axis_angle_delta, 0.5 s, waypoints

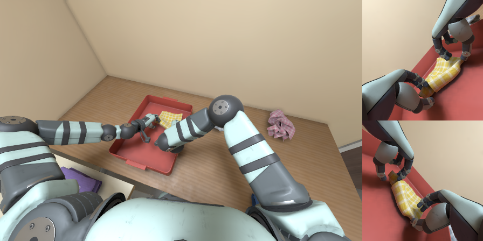R 476 78 47, 35 10 -93, 94 -1 35, 24, tips 13 21 104, 20 58 105, 5 58 105, -8 34 55. L 499 187 48, 30 -20 -93, -86 35 -36, 24, tips 13 -21 104, 20 -57 106, 5 -58 105, -9 -33 56. Base. Head 5 55. Camera 126 9 638, 57 5 -82, 9 -100 0

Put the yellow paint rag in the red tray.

right position: 2.4 -5.1 10.1; rotation: -0.34 0.84 0.42 20.2; gripper: 2.4; thumb: 0.1 -0.1 0.0; index: 0.0 0.0 0.0; middle: 0.0 0.0 0.0; ring: 0.0 0.0 0.0
left position: 2.4 -1.9 9.1; rotation: 0.23 0.97 -0.03 18.2; gripper: 2.5; thumb: 0.0 0.0 0.1; index: 0.0 0.0 0.0; middle: 0.0 0.0 0.1; ring: 0.0 0.0 -0.1
base: 0.0 0.0 0.0
